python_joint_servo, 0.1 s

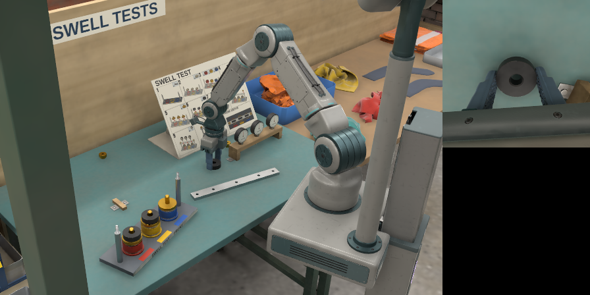R joints 29 51 13 102 -21 30 -1, 544 -171 855, 0 0 -100, -2 -100 0, 50. Torso joints 601. Base. Camera -254 1326 1967, 39 -76 -53, -88 -47 2
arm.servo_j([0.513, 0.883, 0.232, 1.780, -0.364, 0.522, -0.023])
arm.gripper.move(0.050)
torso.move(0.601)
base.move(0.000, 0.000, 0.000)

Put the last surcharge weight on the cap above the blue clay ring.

arm.servo_j([0.514, 0.881, 0.233, 1.779, -0.363, 0.524, -0.024])
arm.gripper.move(0.040)
